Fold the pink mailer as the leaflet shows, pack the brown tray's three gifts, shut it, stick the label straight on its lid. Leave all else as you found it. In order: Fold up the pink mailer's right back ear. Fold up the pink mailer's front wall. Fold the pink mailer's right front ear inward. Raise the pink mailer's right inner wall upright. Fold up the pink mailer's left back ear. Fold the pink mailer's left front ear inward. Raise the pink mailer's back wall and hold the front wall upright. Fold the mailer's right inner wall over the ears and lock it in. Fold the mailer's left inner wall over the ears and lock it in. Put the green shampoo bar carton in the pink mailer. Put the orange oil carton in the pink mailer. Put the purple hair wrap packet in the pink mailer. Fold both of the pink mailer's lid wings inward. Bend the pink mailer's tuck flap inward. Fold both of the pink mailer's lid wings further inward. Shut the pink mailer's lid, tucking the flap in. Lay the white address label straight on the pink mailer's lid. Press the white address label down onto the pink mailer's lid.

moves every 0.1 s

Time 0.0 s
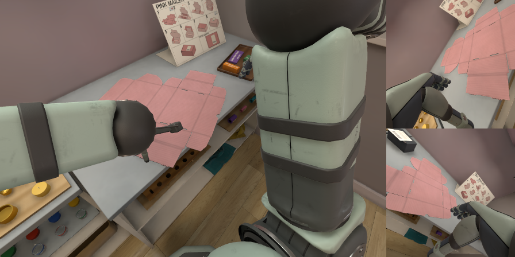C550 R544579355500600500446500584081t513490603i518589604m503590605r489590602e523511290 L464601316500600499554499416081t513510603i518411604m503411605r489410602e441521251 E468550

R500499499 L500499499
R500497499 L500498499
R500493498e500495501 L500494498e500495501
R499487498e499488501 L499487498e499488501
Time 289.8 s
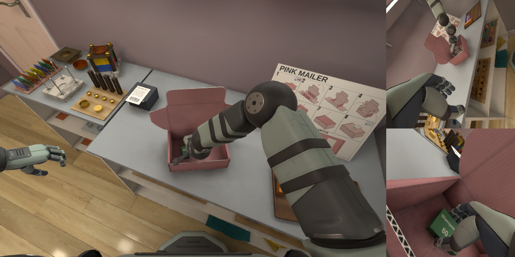C555 R496672341500600500471500596051t513508604i517571605m503572605r490572602e537564305 L401624298497600508422503437035t513484605i518437605m504437605r489437602e403519251 E500554

hold
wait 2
R501500499
R501501499
R501502499
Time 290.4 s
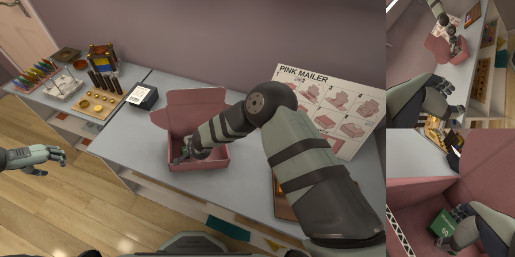C555 R497673342500600500471500596051t513508604i517571605m503572605r490572602e537564305 L401624298497600508422503437035t513484605i518437605m504437605r489437602e403519251 E500554

R501502499
R501502499
R501501499
R501501498
R501499499t499508500
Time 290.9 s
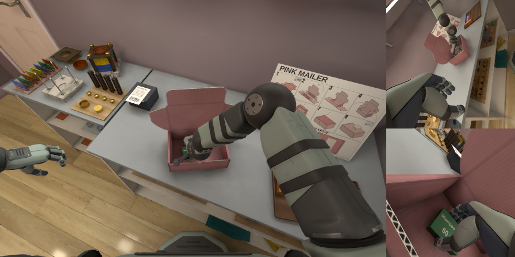C555 R497674342500600500471500596051t512508604i517571605m503572605r490572602e537565306 L401624299497600508422503437035t513484605i518437605m504437605r489437602e403519251 E500554

hold
R501499499
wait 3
Rt500505500i500497500r500499500
Rt500501500i500499500m500499500r500499500
Rt500499500i500501500m500501500r500501500
hold
Rt500499500i500502500m500502500r500502500
Rm500502500r500502500
Rt500496500i500505500m500505500r500505500
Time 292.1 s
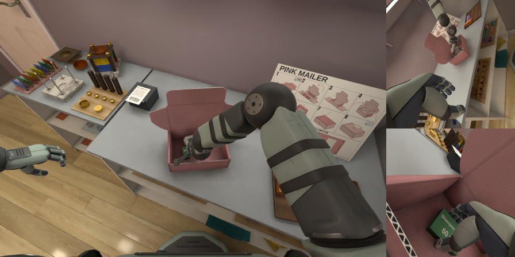C555 R497674342500600500471500596055t512506605i518573605m503574605r489574602e537565306 L401624299497600508422503437035t513484605i518437605m504437605r489437602e403519251 E500554

Rt500495500i500505500
hold
Rt501497500
hold
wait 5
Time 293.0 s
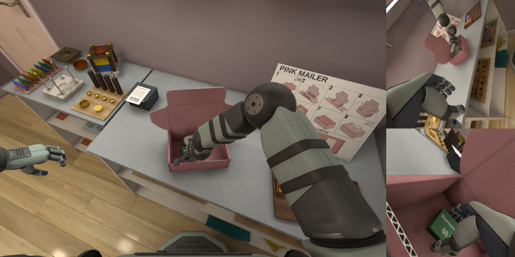C555 R497674342500600500471500596065t513500605i518578605m503578605r489578602e537565306 L401624299497600508422503437035t513484605i518437605m504437605r489437602e403519251 E500554

R501495499t500502500i500497500m500497500r500497500
R501490499t500504500i500496500m500495500r500496500
R501481499t500504500i500496500m500495500r500496500
R501472499t500504500i500496500m500496500r500496500
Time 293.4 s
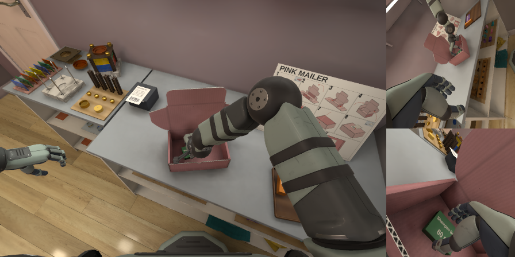C555 R497668341500600500471500596057t513504605i518574605m503573605r489574602e538561305 L401624298497600508422503437035t513484605i518437605m504437605r489437602e403519251 E500554

R501463499t500501500i500501500m501500500
R504459499500499500500t500504500i500498500m500499500
R513462499t500501500i500499500m500499500
R525470499i500499500m500499500
